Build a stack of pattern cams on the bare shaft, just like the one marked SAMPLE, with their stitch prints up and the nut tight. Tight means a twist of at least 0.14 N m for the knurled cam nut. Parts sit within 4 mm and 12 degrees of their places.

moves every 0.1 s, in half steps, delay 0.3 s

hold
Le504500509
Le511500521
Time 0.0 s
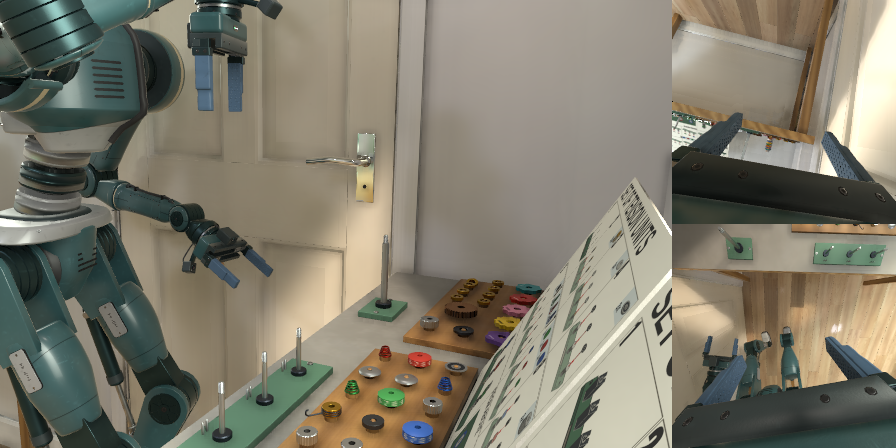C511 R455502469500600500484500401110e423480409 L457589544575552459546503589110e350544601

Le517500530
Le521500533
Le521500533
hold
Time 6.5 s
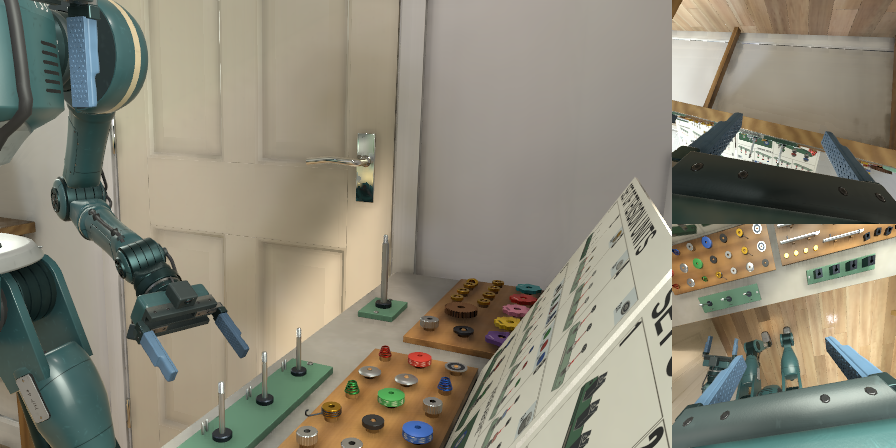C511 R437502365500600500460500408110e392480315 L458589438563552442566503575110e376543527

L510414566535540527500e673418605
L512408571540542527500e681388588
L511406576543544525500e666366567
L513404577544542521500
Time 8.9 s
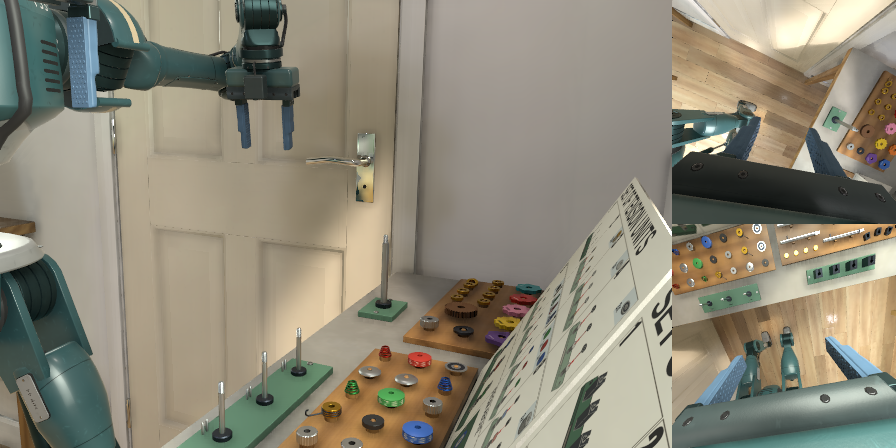C511 R437502365500600500460500408110e392479315 L470515496505598519597500477063e446483554

L504484512506508499500
L506484513506508499500
L506482513507506497500
L504482512508506498500e492470502
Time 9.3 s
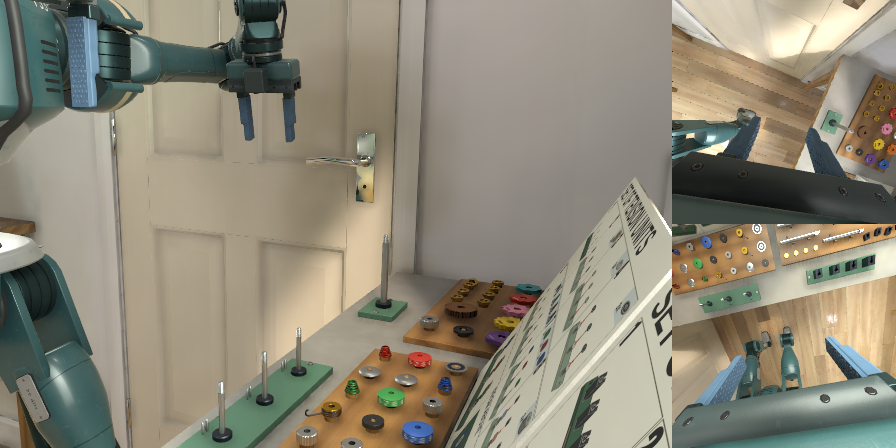C511 R437502365500600500460500408110e392479315 L471512498507597524596499472063e446478554

L504482512508506498500e489462502
L506482513507506497500e487464501
L508482514508506495500e486466503
L506482513507508497500e490476501
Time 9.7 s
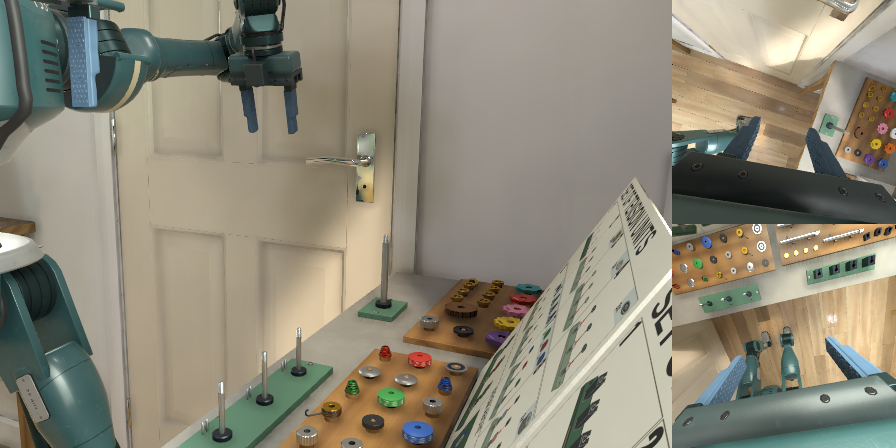C511 R437502365500600500460500408110e392480315 L472508501510595529594500467063e444472555

L504484512508508498500e492480502
L504484512508506498500e493480500
L504486509e493484500
L503492507503502499500
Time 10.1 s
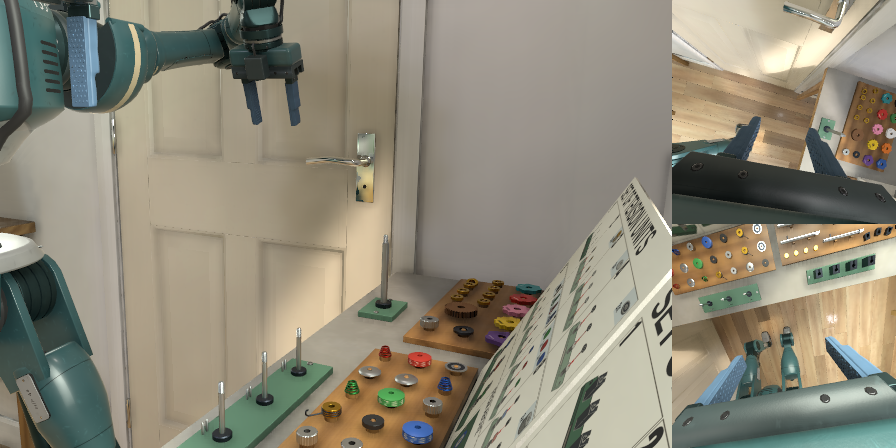C511 R437502365500600500460500408110e392479315 L473505503513594533593500463063e442466555

L501498503
hold
hold
hold
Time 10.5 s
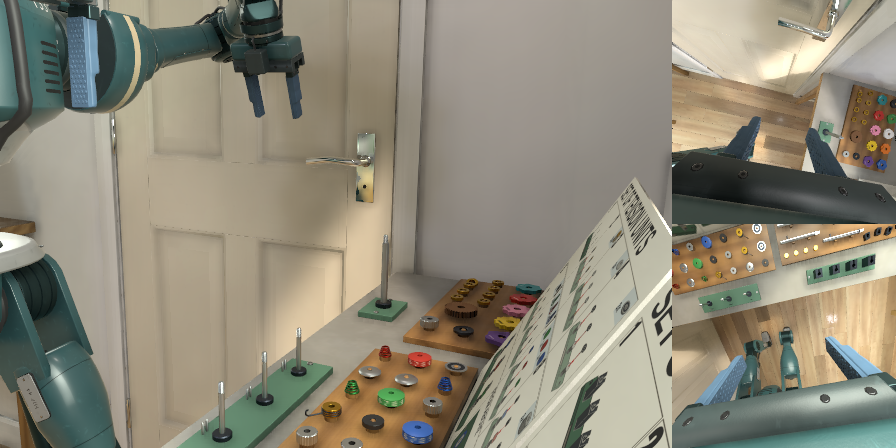C511 R437502365500600500460500408110e392480315 L474502505515592536592500460063e441464555

B506500500
B517500500
B532499500
L507502497500500500500 B546499500
B555499499
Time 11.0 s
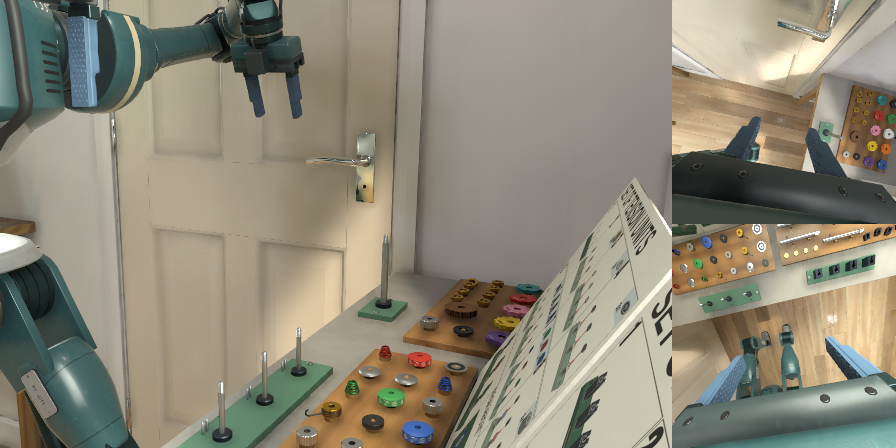C511 R439501364500600500460500408110e395480314 L476502504515592535592500460063e443464554

B560499499
B561498499
B558498500
B551498500
